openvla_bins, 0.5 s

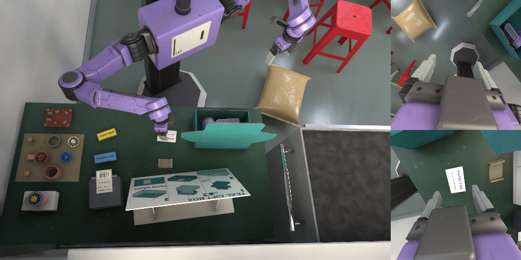R -129 -5 1188, 2 35 94, -7 94 -34, 76. L 341 -306 1150, -11 34 93, -84 47 -27, 94. Base. Camera 1214, 11 -34 -93

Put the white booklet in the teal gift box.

124 141 162 127 127 128 206 128 128 128 128 128 128 255 128 128 128
